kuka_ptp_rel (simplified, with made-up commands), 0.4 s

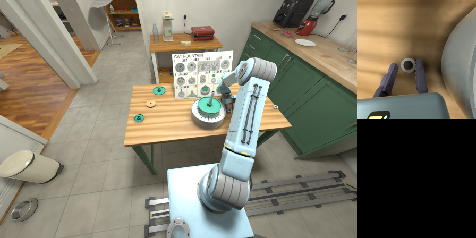R joints 28 52 13 86 -56 92 -43, 508 -227 876, -56 -15 -82, -26 97 0, 40. Torso joints 512. Base. Camera 14 175 1491, 60 -7 -80, -12 -99 0

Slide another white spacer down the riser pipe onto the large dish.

PTP_REL {A1 -0.01, A2 0.05, A3 -0.01, A4 -0.08, A5 -0.01, A6 0.05, A7 -0.05}
GRIP(19.2)
